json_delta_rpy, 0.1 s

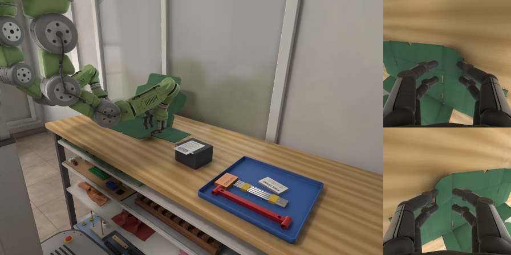R 502 -183 60, 1 46 -89, 1 89 46, 25, tips 18 -23 146, 18 17 145, -18 17 145, -18 -26 146. L 507 192 61, 0 -46 -89, 1 89 -46, 34, tips 19 25 146, 18 -25 146, -18 -25 146, -18 33 148. Base. Camera -317 -994 508, 77 53 -36, 58 -81 3

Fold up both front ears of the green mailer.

{"right": {"position": {"x": -0.4, "y": 2.8, "z": 4.3}, "grip": 0.23, "thumb": {"thumb_x": 0.0, "thumb_y": -1.0, "thumb_z": 0.1}}, "left": {"position": {"x": 0.0, "y": -3.2, "z": 4.7}, "grip": 0.16, "thumb": {"thumb_x": 0.0, "thumb_y": -1.1, "thumb_z": 0.3}, "index": {"index_x": 0.0, "index_y": 1.6, "index_z": 0.0}, "middle": {"middle_x": 0.0, "middle_y": 1.1, "middle_z": 0.0}, "ring": {"ring_x": 0.0, "ring_y": -0.9, "ring_z": 0.0}}}
